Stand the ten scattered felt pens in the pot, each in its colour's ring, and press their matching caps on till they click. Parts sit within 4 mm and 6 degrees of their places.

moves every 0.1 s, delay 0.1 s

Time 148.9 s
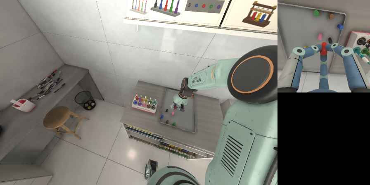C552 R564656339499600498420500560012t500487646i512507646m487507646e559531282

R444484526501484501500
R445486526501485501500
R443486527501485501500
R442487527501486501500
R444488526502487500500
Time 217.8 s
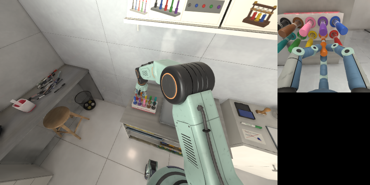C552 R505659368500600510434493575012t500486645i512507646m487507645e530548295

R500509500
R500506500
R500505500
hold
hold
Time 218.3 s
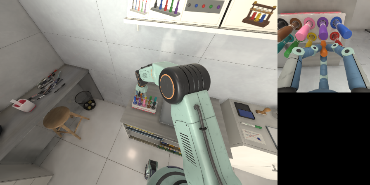C552 R505662369500599510434492575012t500486645i512507646m487507645e530550296

R500503499t500508496i489493494m510494494
R500502499t500503499i496498498m504498498
R500501500t500499500i501501500m499501500
R501497500t500497500i503501500m497501500
R505484497t500496500i503501500m497501500
R510468493501499500500m498501500
R520456486501498500500t500499500i502502500
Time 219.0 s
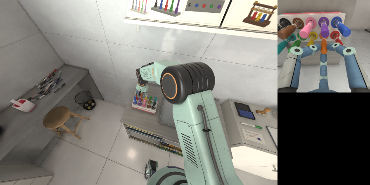C553 R507655367500599511433492574020t500482645i515509646m484508645e532544292

R530453480t500499500i502501500
R535457477499499500500t500498501m499501501
R536462476499500500500i502501501m498501501
R531473479499502500500t500498501
R524483483m499501500
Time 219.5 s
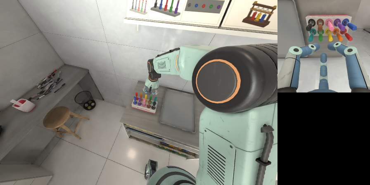C552 R526633354499599511433491574025t500480646i518510647m482510646e543526277

R513492491498501499500
R505497497
hold
hold
hold
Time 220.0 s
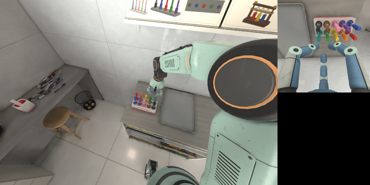C552 R528631353500600509434493575025t500479647i518510647m482510646e544524275

hold
hold
hold
hold
hold
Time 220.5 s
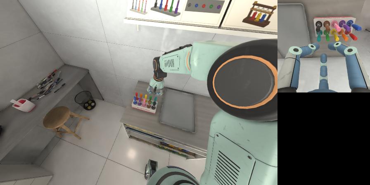C552 R528631353500600509434493575025t500479647i518510647m482510646e544524275

hold
hold
hold
hold
hold
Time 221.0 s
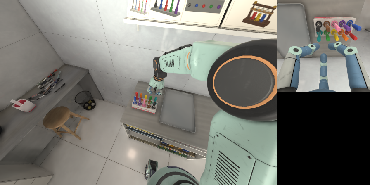C552 R528631353500600509434493575025t500479647i518510647m482510646e544524275

done
